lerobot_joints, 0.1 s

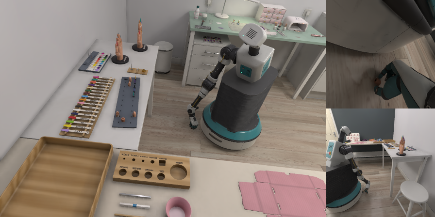R joints 30 12 28 70 -43 -147, 244 -269 18, 11 -17 -98, 8 98 -16, 14, tips 15 26 124, 16 67 125, 6 43 74, -10 40 66, -21 39 60. Torso joints 13. Base. Camera 1566 397 1516, -58 -47 -66, -68 73 8
{"j1.pos": 29.7, "j2.pos": 12.4, "j3.pos": 27.7, "j4.pos": 69.8, "j5.pos": -42.5, "j6.pos": -147.2, "grip.pos": 14, "thumb_x.pos": 14.9, "thumb_y.pos": 26.3, "thumb_z.pos": 124.5, "index_x.pos": 15.7, "index_y.pos": 66.6, "index_z.pos": 125.2, "middle_x.pos": 6.3, "middle_y.pos": 43.2, "middle_z.pos": 74.0, "ring_x.pos": -9.6, "ring_y.pos": 40.0, "ring_z.pos": 66.2, "little_x.pos": -21.2, "little_y.pos": 39.3, "little_z.pos": 59.8, "t1.pos": 12.7, "forward.pos": 0.0, "left.pos": 0.0, "turn_left.pos": 0.0}

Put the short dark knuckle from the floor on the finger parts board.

{"j1.pos": 27.7, "j2.pos": 12.3, "j3.pos": 31.6, "j4.pos": 67.9, "j5.pos": -42.7, "j6.pos": -144.3, "grip.pos": 15, "thumb_x.pos": 15.0, "thumb_y.pos": 25.8, "thumb_z.pos": 124.5, "index_x.pos": 15.5, "index_y.pos": 67.7, "index_z.pos": 125.7, "middle_x.pos": 6.2, "middle_y.pos": 43.3, "middle_z.pos": 74.2, "ring_x.pos": -9.6, "ring_y.pos": 40.0, "ring_z.pos": 66.3, "little_x.pos": -20.5, "little_y.pos": 39.3, "little_z.pos": 59.0, "t1.pos": 12.4, "forward.pos": 0.0, "left.pos": -0.3, "turn_left.pos": 0.0}
